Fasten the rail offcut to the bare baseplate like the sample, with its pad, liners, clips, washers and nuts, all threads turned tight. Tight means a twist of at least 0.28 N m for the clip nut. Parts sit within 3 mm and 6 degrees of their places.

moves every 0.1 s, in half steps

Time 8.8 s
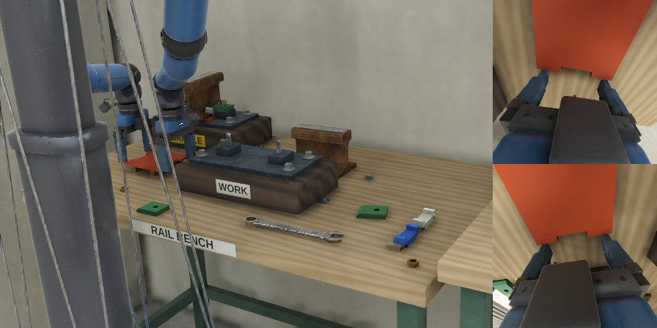C519 R440655692501600499557500582094e461558626 L407654715499600501444500417094e386572641

L512502492
hold
hold
R488494508 L512496492
R488486508 L512490492
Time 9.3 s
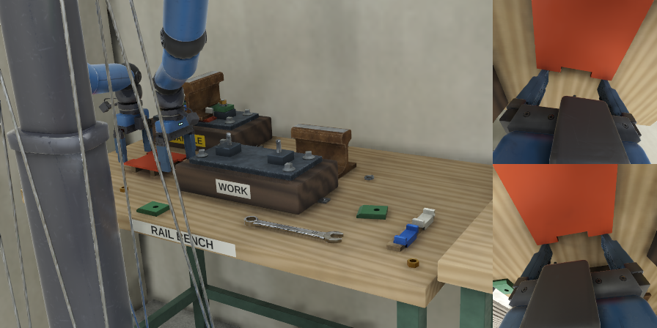C519 R440655692502600499557500582094e461558626 L407654715498600501443500418094e386572641

R487472510 L511478493
R484458510 L509466492
R477448513503498505500 L502456494
R468442518 L493448499
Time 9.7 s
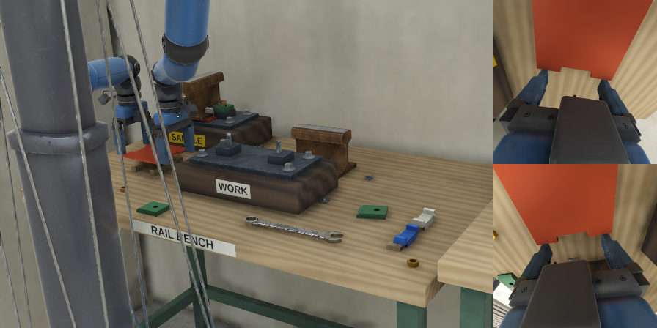C519 R440648693502600499557500582094e462561622 L406647715498600501443500418094e385573639

R452436525 L477442507
R438432530 L464440513
R438434530 L462446513
R445444528 L470454509
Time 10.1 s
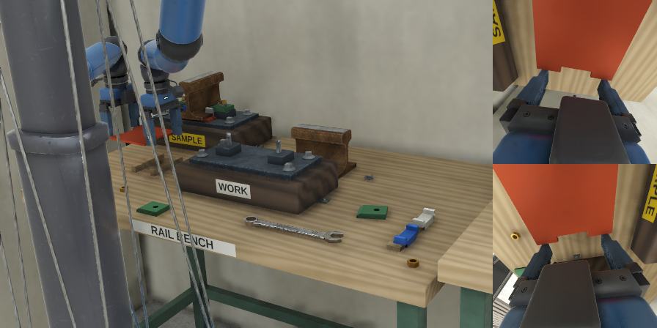C519 R431636696502600499557500582094e458559624 L398635718498600501444500417094e383573639

R458458520 L482466503
R470470515 L494478498
R478482511 L504490495
hold
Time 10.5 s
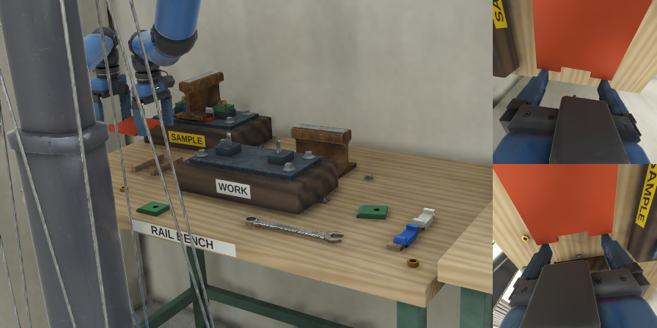C519 R427631698502600499556500583094e456557626 L393630720498600501444500417094e382573641

R485492509
hold
B499499499
B499492492
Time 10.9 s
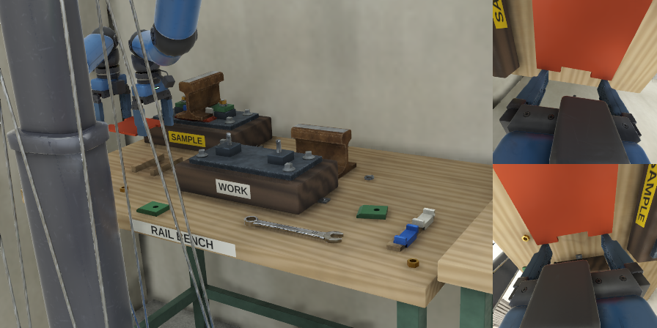C519 R427631698502600498557500582094e456557626 L394630720498600501443500418094e382573641

B498479479
B497464466
B496454457
B496451453
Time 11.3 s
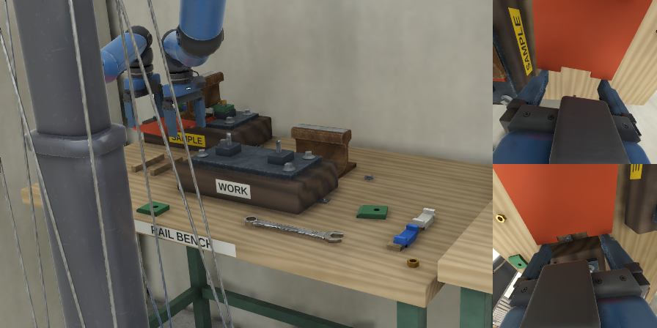C519 R454631689502600498565500576094e472556616 L424630715498600501435500424094e400573638

B496454456
B497463464
B498476476
B499491490
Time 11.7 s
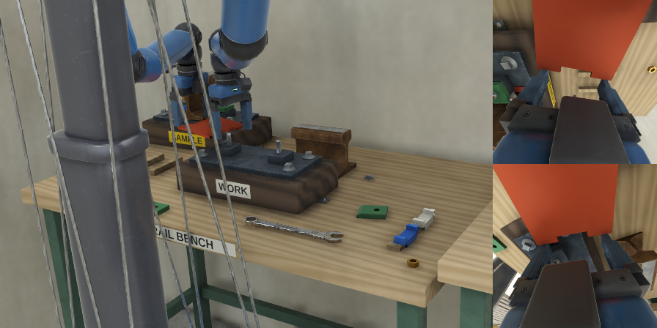C519 R480631677501600499572500569094e492557602 L452629705497600502428499431094e423573631

hold
hold
hold
hold
